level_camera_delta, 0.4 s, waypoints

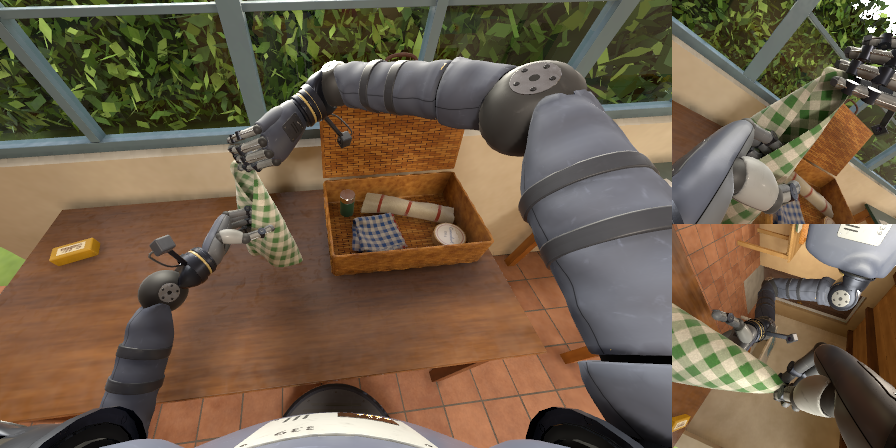R -176 307 396, -90 42 6, -6 0 -100, 0, tips 16 49 124, 23 57 127, 4 45 125, -12 47 122, -28 49 109. L -154 439 349, 92 17 36, 36 0 -93, 24, tips 15 -27 125, 21 -66 126, 4 -66 126, -12 -67 122, -28 -69 109. Base. Head 0 52. Camera 765, 0 79 62, 100 0 0

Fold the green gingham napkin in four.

R500500500500500500500t501520492i497483494m501495498l500500500 L495525496500502500499t500500499i500501499m500500500r500500500l500500500 B500500500 E499500
